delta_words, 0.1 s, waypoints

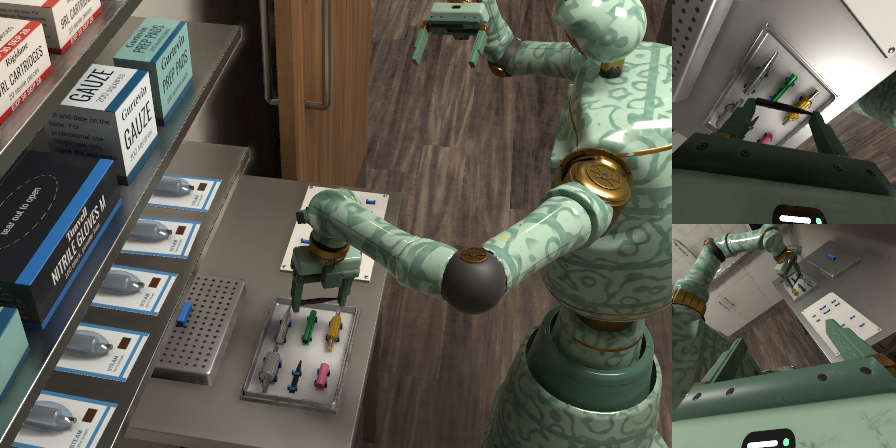R 216 865 1567, -32 48 -82, -86 21 46, 110. L -27 1114 1141, -14 99 3, 95 12 30, 75. Camera 1189, 0 63 77, 100 0 0

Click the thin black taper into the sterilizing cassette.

R right 0 L left 12 down 10 near 47 tipaway 3 ccw 27 tipright 2 close 10
